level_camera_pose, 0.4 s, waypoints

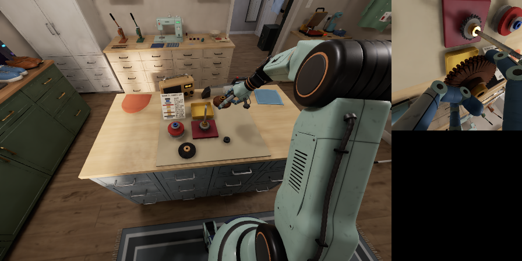R 174 467 565, -46 86 21, -79 -50 36, 83, tips 0 27 99, 55 26 149, -54 26 149. Base. Head -6 51. Camera 667, 0 78 63, 100 0 0
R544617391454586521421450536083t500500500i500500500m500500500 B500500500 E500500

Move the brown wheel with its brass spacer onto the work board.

R556651397454586521421450536068i483498501m517497501
